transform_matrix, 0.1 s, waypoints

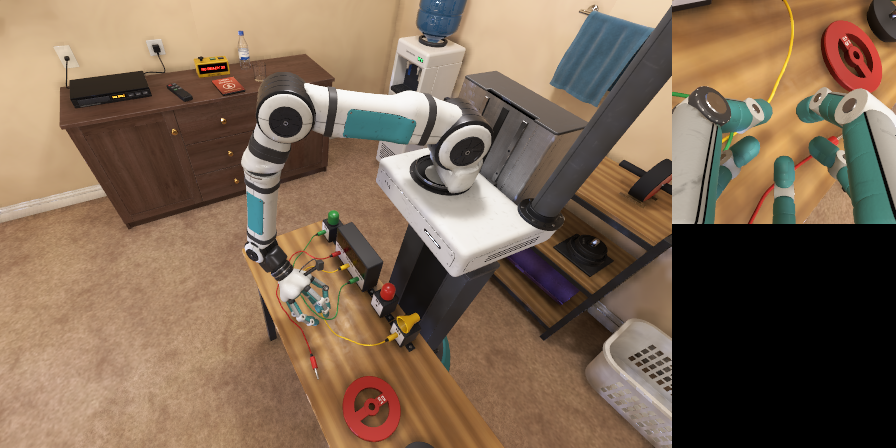R 373 35 87, -41 66 -62, 91 34 -24, 42, tips 0 -28 146, 28 -9 147, 17 24 146, -17 24 147, -27 -9 146. Base. Camera 555 425 931, -32 -60 -73, -91 41 6
matrix: -0.048 0.910 -0.412 0.373 0.667 0.336 0.665 0.035 0.743 -0.243 -0.623 0.087; gripper: 0.042; thumb: 0.000 -0.028 0.146; index: 0.028 -0.009 0.147; middle: 0.017 0.024 0.146; ring: -0.017 0.024 0.147; little: -0.027 -0.009 0.146
base: 0.000 0.000 0.000

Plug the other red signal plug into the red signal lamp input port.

matrix: 0.115 0.964 -0.238 0.396 0.666 0.103 0.739 0.082 0.737 -0.243 -0.630 0.078; thumb: 0.000 -0.029 0.146; index: 0.027 -0.009 0.147; ring: -0.017 0.024 0.146
